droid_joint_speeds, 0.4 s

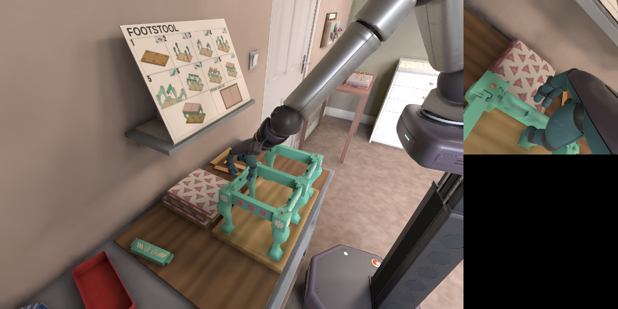R joints -38 54 -9 92 -67 20 107, 585 241 212, -1 -1 -100, 98 -21 -1, 37, tips 15 21 124, 24 72 125, 6 73 125, -10 40 66, -21 39 59. Torso joints 866. Base. Camera 411 785 659, 30 -78 -55, -93 -36 1

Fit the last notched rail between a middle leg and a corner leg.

[0.18, -0.31, 0.26, 0.04, 0.21, 0.24, -0.41, 0.62, 0.000, 0.000, 0.000, 0.000, 0.000, 0.000, 0.000, 0.000, 0.000, 0.000, 0.000, 0.000, 0.000, 0.000, 0.000, 0.001, 0.000, 0.000, 0.000]
